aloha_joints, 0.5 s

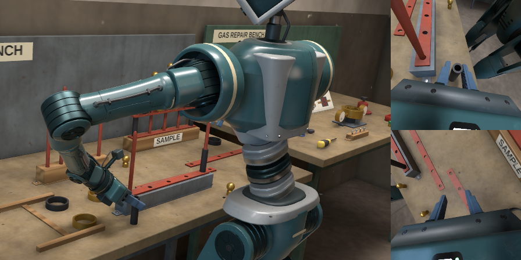R joints 73 67 -87 74 -65 73 -71, 484 -395 153, 3 46 -89, 94 -31 -12, 44. L joints 58 71 -108 108 -42 43 -114, 256 192 62, -21 -79 -57, -96 26 0, 26. Torso joints 436. Base. Camera -726 1133 700, 62 -73 -29, -73 -67 12
[1.016, 1.243, -1.887, 1.891, -0.736, 0.748, -1.990, 0.24, 1.272, 1.164, -1.512, 1.284, -1.133, 1.267, -1.233, 0.40, 0.436, 0.000, 0.000, 0.000]

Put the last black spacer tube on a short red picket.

[1.044, 1.267, -1.884, 1.926, -0.759, 0.767, -1.951, 0.00, 1.271, 1.165, -1.512, 1.285, -1.133, 1.266, -1.234, 0.40, 0.436, 0.000, 0.000, 0.000]
